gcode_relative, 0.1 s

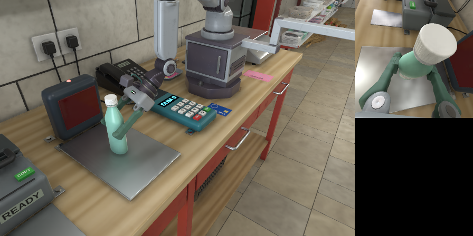R 532 -4 83, 77 -21 -60, -26 -96 1, 57. Camera 844 437 466, -66 -49 -57, -60 80 1

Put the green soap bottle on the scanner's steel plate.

G91 G1 X0.0 Y0.0 Z0.0 A0.0 B0.0 C0.0 S95.4
